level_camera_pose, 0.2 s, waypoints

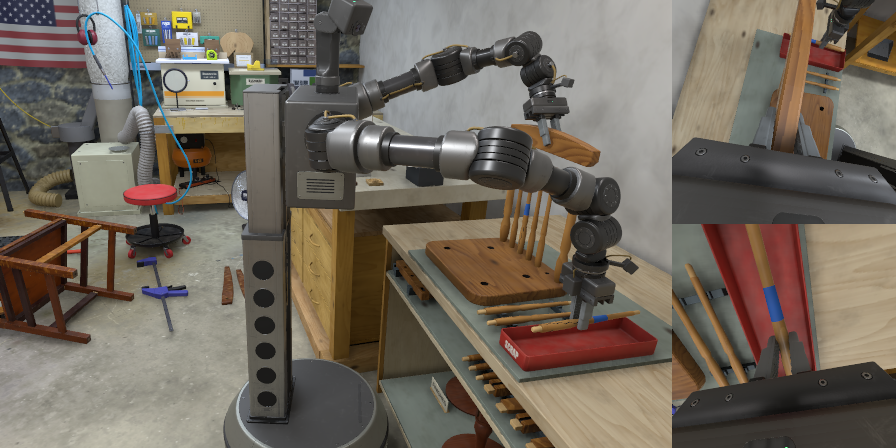R 548 583 948, 5 100 2, 23 1 -97, 15. L 601 273 1366, 12 83 -54, -98 0 -22, 24. Base. Camera 680, 1 36 93, 100 -2 0
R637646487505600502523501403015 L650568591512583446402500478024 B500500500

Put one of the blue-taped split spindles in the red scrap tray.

R637647485500600500522500402000 L650568592512583446402500478000
